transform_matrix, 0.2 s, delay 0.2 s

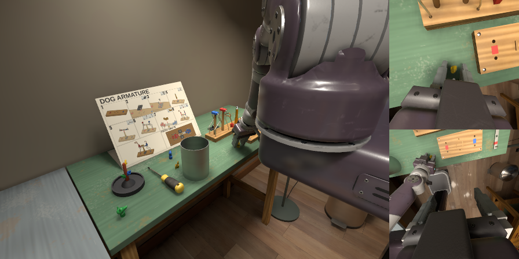R 331 -324 350, 0 0 -100, 0 -100 0, 94. L 432 -204 22, 41 -16 -90, -36 -93 0, 34. Base. Camera -14 450 466, 68 -59 -43, -67 -74 -4
right matrix: 1.000 0.000 0.000 0.331 0.000 -1.000 -0.003 -0.324 0.000 0.003 -1.000 0.350; gripper: 0.094
left matrix: 0.839 -0.358 0.409 0.432 -0.320 -0.934 -0.161 -0.204 0.440 0.004 -0.898 0.022; gripper: 0.034
base: 0.000 0.000 0.000

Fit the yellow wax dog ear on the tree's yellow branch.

left matrix: 0.839 -0.359 0.410 0.432 -0.320 -0.933 -0.162 -0.204 0.441 0.005 -0.898 0.020; gripper: 0.000
